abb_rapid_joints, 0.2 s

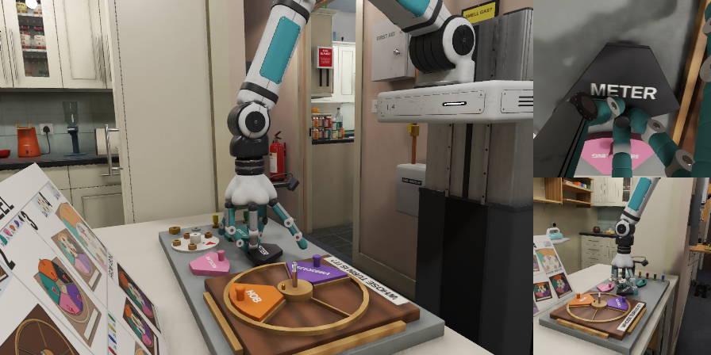R joints 0 53 103 0 24 -37, 571 -1 62, 0 0 -100, 80 60 0, 7, tips 0 -10 146, 100 -33 140, 7 10 146, -8 10 146, -102 -33 138. Torso joints 838. Base. Camera 827 670 319, -39 -90 -16, -92 40 -3
MoveAbsJ [0.2,53.0,102.5,0.2,24.3,-37.4], vmax, fine, tool0;
g_MoveTo 7.2;
Set_thumb [0.0,-9.8,146.2];
Set_index [99.7,-32.7,139.6];
Set_middle [7.1,9.6,146.4];
Set_ring [-7.8,10.5,146.2];
Set_little [-102.1,-33.1,138.3];
Set_torso [838.0];
Set_base [0.0,0.0,0.0];

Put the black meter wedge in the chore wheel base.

MoveAbsJ [-1.3,49.2,103.4,0.0,27.2,-27.4], vmax, fine, tool0;
g_MoveTo 0.0;
Set_thumb [0.0,3.8,137.7];
Set_index [94.4,-30.8,143.0];
Set_middle [-0.3,-0.3,139.6];
Set_ring [-0.8,1.4,139.7];
Set_little [-96.5,-31.1,141.7];
Set_base [0.0,-0.1,0.0];
